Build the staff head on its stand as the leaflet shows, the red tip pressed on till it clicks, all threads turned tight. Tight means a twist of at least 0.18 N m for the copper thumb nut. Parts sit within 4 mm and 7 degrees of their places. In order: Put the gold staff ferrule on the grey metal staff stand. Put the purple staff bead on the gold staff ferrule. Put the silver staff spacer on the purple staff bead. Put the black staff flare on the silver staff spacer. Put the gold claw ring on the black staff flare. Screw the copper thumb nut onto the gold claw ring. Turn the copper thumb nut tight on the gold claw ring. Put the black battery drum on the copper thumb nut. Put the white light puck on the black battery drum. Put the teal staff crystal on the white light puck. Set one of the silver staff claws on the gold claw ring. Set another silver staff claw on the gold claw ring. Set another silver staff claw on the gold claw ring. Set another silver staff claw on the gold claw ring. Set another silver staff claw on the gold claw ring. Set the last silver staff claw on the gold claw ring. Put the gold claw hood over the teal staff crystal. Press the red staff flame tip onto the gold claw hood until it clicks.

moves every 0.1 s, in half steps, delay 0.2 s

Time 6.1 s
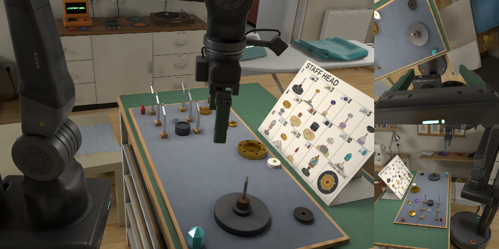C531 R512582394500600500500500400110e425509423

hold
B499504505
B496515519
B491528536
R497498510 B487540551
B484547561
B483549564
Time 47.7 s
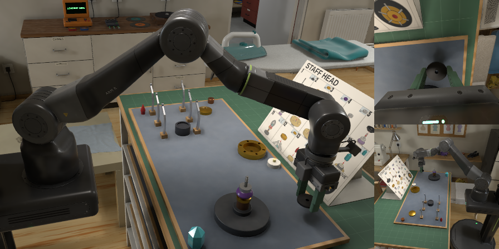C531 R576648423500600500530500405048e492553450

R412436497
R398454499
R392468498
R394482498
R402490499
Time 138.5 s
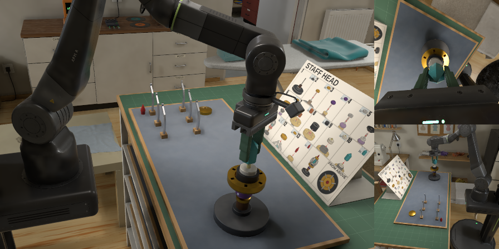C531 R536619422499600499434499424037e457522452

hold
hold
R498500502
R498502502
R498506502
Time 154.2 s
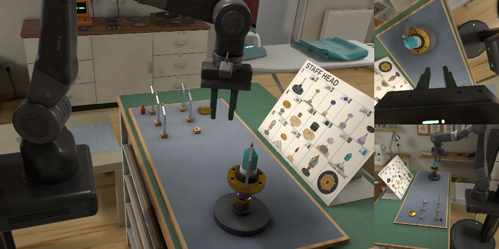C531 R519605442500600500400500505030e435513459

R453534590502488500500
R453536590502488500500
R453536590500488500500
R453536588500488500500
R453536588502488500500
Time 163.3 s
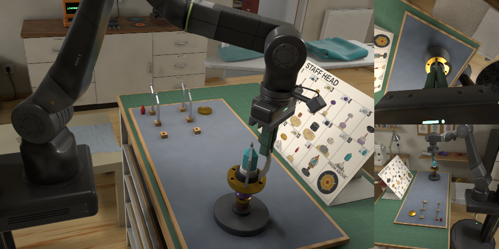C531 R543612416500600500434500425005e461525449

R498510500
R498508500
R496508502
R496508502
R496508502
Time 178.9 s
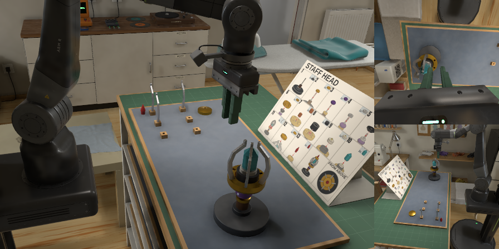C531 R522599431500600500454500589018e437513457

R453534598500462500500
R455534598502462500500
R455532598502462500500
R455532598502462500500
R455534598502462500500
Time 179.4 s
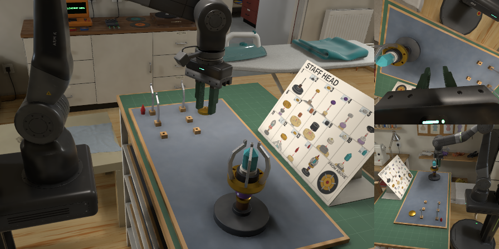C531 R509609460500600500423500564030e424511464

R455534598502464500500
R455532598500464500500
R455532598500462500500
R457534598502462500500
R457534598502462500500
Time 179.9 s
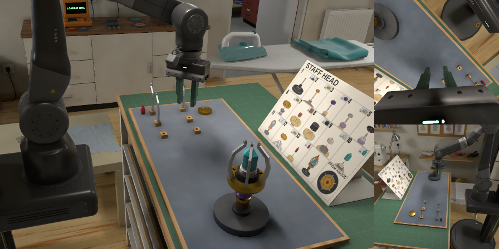C531 R497618486500600499406501534030e421510468

R457534598502462500500
R455534598502462502500
R455534598502462502500
R457534598502462500500
R459534594502464500500
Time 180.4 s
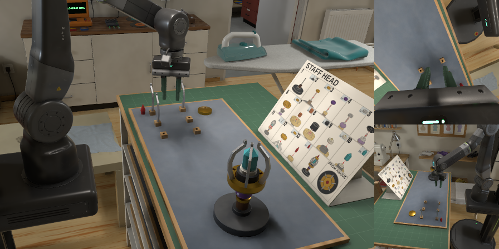C531 R485627513500600499400500499030e423512477

R461532586502468500500
R473530563502476500500
R482524539502484500500
R493514518
hold
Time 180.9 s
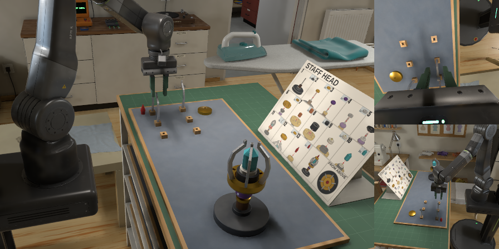C531 R476636534501600499404500471030e425515489

hold
hold
hold
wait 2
R502500496
hold
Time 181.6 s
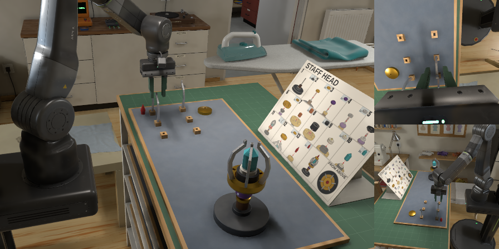C531 R475637535500600500405500470030e426515490

hold
hold
R498510498
R498520498
R500530500
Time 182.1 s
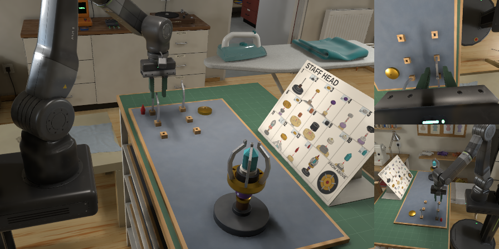C531 R476638535500600500405500470030e426515490

R500534498
R498530498
R498520498
hold
R500502498
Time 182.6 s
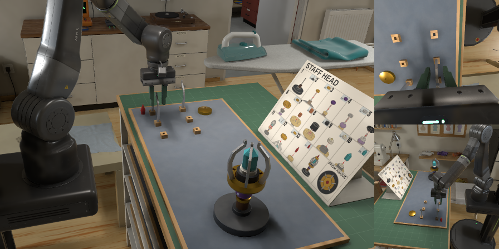C531 R476645535500600500405500470030e429517495

hold
R500500498500500500470
hold
hold
hold
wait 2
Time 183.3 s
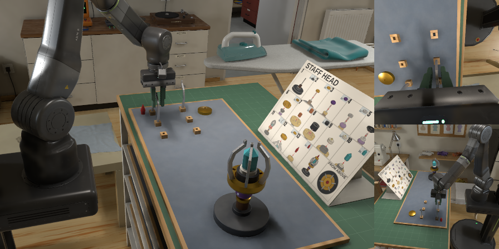C531 R476646535500600500405500470005e429518496

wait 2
R498484498
R498468498
R498450498
R502438496500498500500
R513436477500490500500
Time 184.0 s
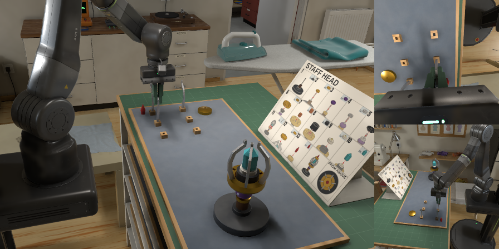C531 R476642535500600500405500470005e428517493

R526440455500482502500
R542448432500474502500
R553456415498466500500
R559462407498462498500
R559464407498462500500
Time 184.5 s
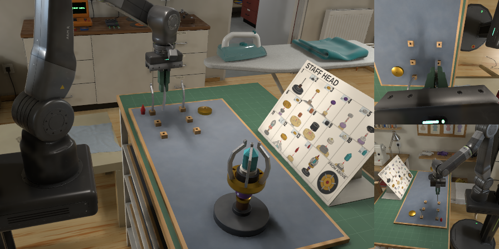C531 R482627524499600501411500455005e423512481

R559464407500462500500
R559464407498462500500
R559464407498462498500
R559464409498462498500
R559462407498462500500
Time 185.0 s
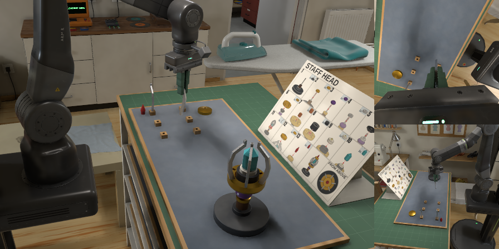C531 R498617500500600500432500427005e423511472

R557464407498462500500
R557464407500462500500
R559464407498462500500
R559464409498462500500
R559464409498462500500
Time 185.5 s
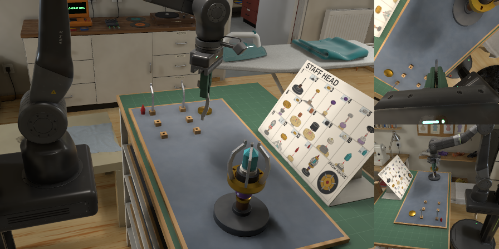C531 R515606473500600501464500407005e430512466

R559466409498462500500
R559464409500462498500
R557464409500462498500
R555464409498462500500
R555468411498462500500
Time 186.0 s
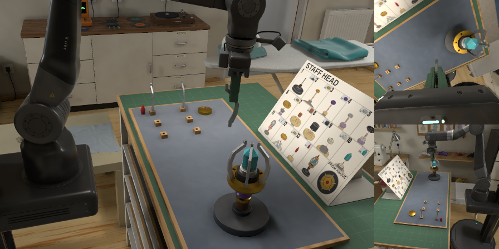C531 R531596448500600501499501400005e442515461

R555478415500464500500
R546506426500470498500
R533538444498476498500
R518568469498484500500
R507584486
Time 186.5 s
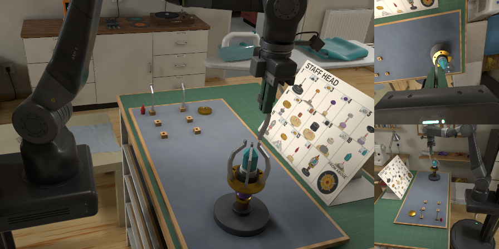C531 R544596427500600500529501404005e456522454

R500574496
R498550500500500498500
R496524502
hold
R498498502
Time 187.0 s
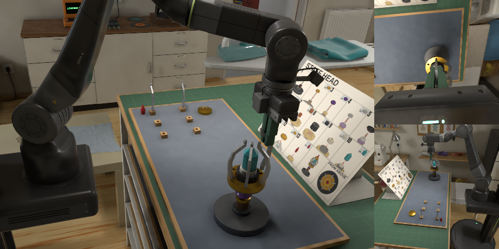C531 R545612425500600500532500405005e461525452

hold
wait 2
R496496504
hold
hold
R496498502
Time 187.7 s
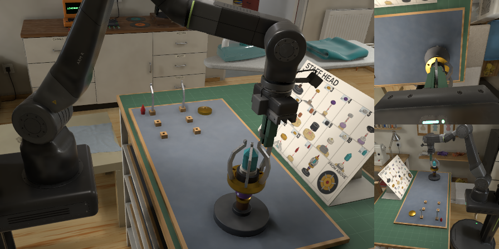C531 R545612425500600500532500405005e461524453

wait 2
R498502500
R500506500
R500508500
R498508502
R496508502
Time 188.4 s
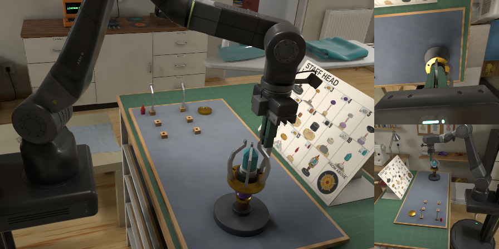C531 R545613425500600500532500405005e461525453

R496510502
R498510500
R498510502
R498508502
R496508502
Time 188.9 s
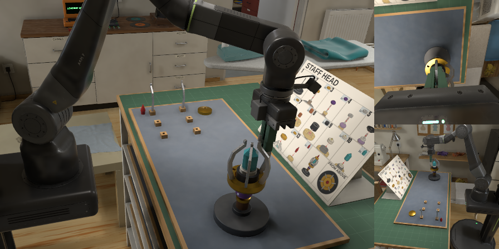C531 R545616425500600500532500405005e462525453

R496506500
hold
R498502502
hold
hold
R498498500
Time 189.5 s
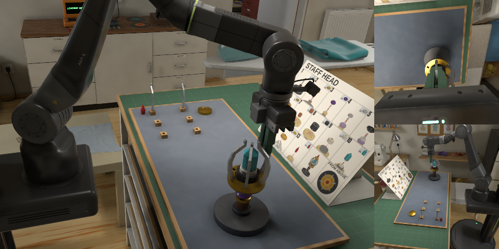C531 R545617425500600500532500405005e463525453

hold
hold
hold
R496498502500500500513
hold
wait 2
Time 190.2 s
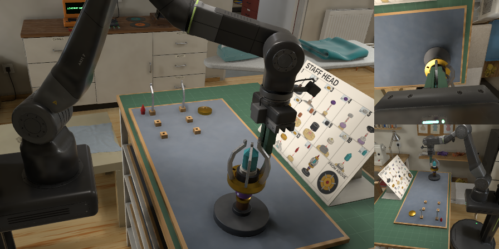C531 R545617425500600500532500405005e463526452

hold
hold
hold
R498480502
R498458502
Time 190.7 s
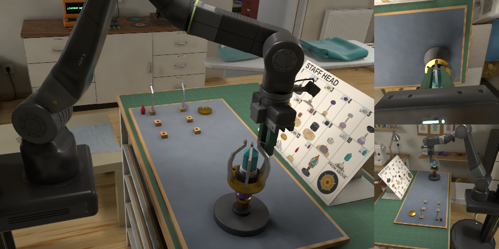C531 R545617425500600500532500405018e463525452

R496432508
R491418516500504500500
R484424535500512500500
R479450557500518500512
R472484581500526500500
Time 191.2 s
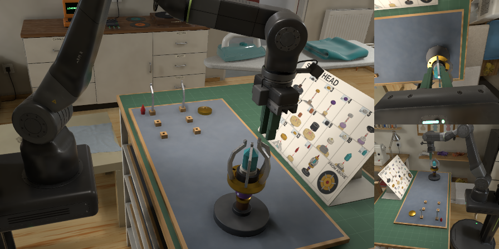C531 R544603427500600500530500404018e457522454

R465508594500530500500
R461522600500532500500
R461526600500532500500
R463528600500532500500
R463528600500532500500
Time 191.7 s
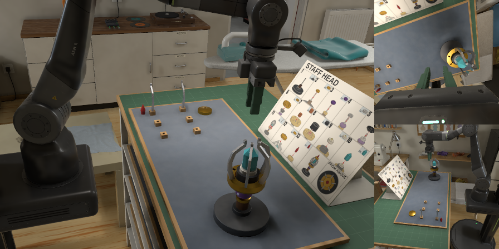C531 R536602450500600500504500400030e447517463

R463526600502534500500
R463526598502534500500
R463528598500532500500
R463528600500532500500
R463528600502532500500
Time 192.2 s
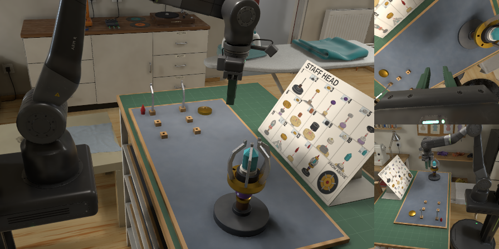C531 R527610477500600500474499404030e442516471

R463526598502532498500
R465526598502534498500
R463528598502534500500
R465528598502532500500
R463528598500532500500
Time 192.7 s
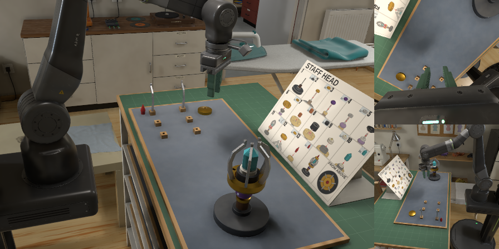C531 R518617504500600500446500416030e440516480

R463528598500532500500
R463528598502534500500
R465526598502534500500
R465526598502532500500
R465528598502532500500
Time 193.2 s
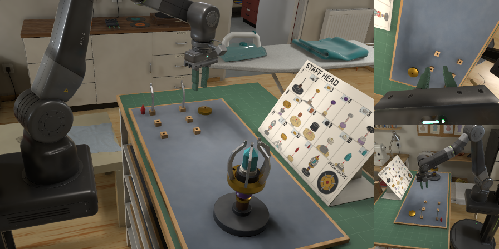C531 R509625531500600499423500436030e440520493

R463528596502532500500
R465528592502532500500
R468528584502528500500
R477526563502520500500
R484520537500514500500
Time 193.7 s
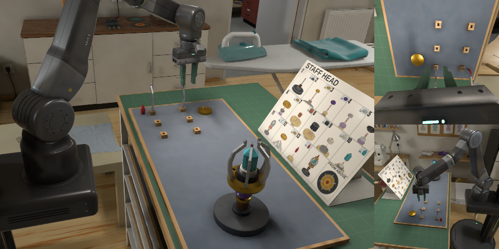C531 R501632555500600499409500459030e441525505

R493510514
R498502504
hold
hold
hold
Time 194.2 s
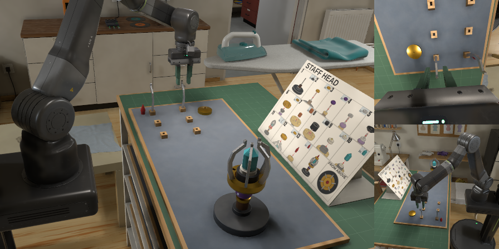C531 R497637565500600499405500469030e441529511

R498498496
R500498492
hold
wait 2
R498508498
R498520496
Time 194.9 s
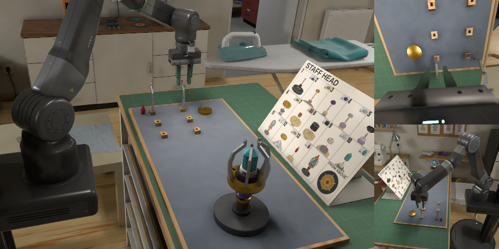C531 R498637564500600499405500469030e441529511

R498530496
R498534498
R498530498
R498520498
hold
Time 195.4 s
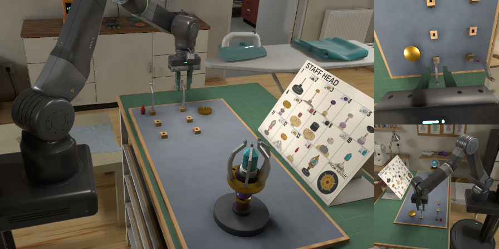C531 R498645564500600499405499469030e443531514

hold
R498498498502500498470
hold
R500498498500500500500
hold
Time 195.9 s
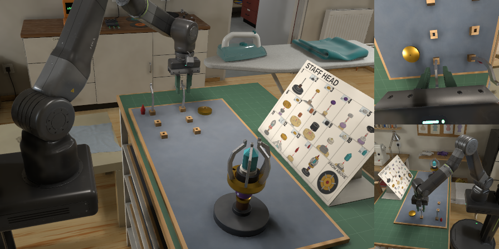C531 R497646564500600500405500469022e443531514

hold
hold
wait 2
R498486496
R498470496
R498448496
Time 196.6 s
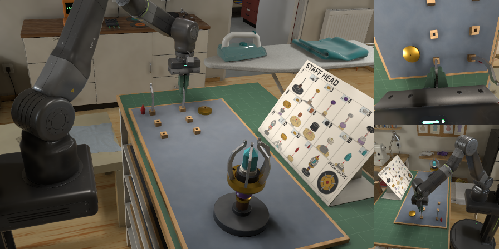C531 R498646565500600500405500469005e443531514

R500436494500498500500
R505438476500488500500
R513450453500476500500
R522462425500460500500
R529470403500446500500
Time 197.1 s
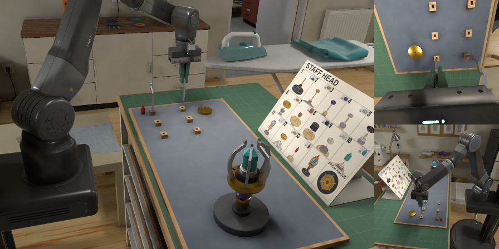C531 R499633561500600500407500464005e440525506

R532476394500440500500
R532478392498440500500
R532480392498440500500
R532480392498438500500
R532480392498438500500
